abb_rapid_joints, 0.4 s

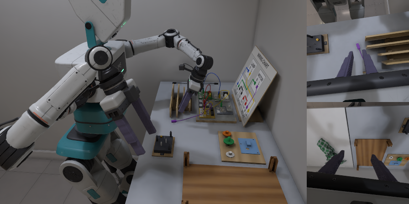R joints 106 93 -63 131 -80 105 -134, 344 -395 277, 43 -6 -90, 13 99 0, 89. L joints 99 30 -105 89 119 -91 60, 402 131 86, -39 -3 -92, -7 100 -1, 30. Torso joints 309. Base. Camera 489 -945 699, -18 86 -47, 98 18 -5
T_ROB_R: MoveAbsJ [106.0,92.6,-62.7,130.8,-80.3,105.3,-134.4], vmax, fine, tool0;
T_ROB_R: g_MoveTo 89.0;
T_ROB_L: MoveAbsJ [99.2,29.7,-104.7,88.8,118.5,-91.2,59.5], vmax, fine, tool0;
T_ROB_L: g_MoveTo 29.9;
Set_torso [308.7];
Set_base [0.0,0.0,0.0];

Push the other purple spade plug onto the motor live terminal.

T_ROB_R: MoveAbsJ [106.0,92.7,-62.7,130.7,-80.3,105.2,-134.5], vmax, fine, tool0;
T_ROB_L: MoveAbsJ [92.0,22.8,-106.1,71.3,128.2,-102.2,51.2], vmax, fine, tool0;
Set_base [0.2,0.0,0.0];
